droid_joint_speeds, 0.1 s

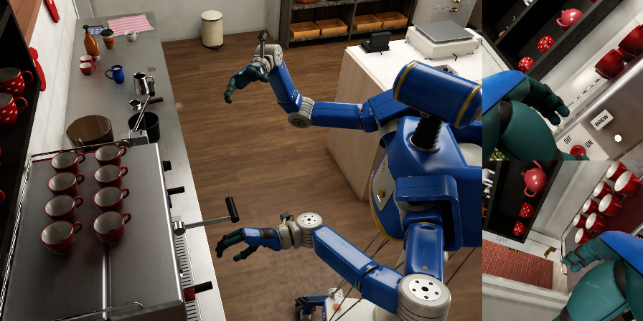R joints 66 31 1 94 -93 72 -80, 579 -24 1634, -23 96 17, 89 28 -37, 96, tips 15 -12 123, 21 106 124, 4 106 125. L joints 72 96 -76 135 5 -72 104, 595 347 1358, 70 24 -67, -63 -22 -74, 52, tips 15 -13 124, 21 -80 125, 4 -80 126. Torso joints 827. Base. Camera 505 945 2257, 7 -73 -68, -100 -9 0

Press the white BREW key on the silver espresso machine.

done
